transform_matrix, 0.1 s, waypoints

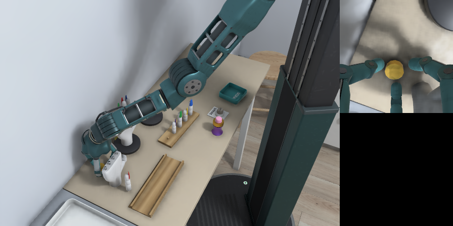R 571 71 24, 1 0 -100, -85 53 0, 43, tips 0 -30 152, 26 15 152, -26 15 152. Base. Camera 395 846 997, -6 -72 -69, -100 8 0
matrix: -0.533 -0.846 0.005 0.571 -0.846 0.533 -0.001 0.071 -0.002 -0.005 -1.000 0.024; gripper: 0.043; thumb: 0.000 -0.030 0.152; index: 0.026 0.015 0.152; middle: -0.026 0.015 0.152
base: 0.000 0.000 0.000

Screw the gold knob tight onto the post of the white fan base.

matrix: -0.541 -0.841 0.003 0.572 -0.841 0.541 0.000 0.071 -0.002 -0.002 -1.000 0.020; gripper: 0.044; thumb: 0.000 -0.030 0.153; index: 0.027 0.015 0.153; middle: -0.025 0.015 0.152
base: 0.000 0.000 0.001
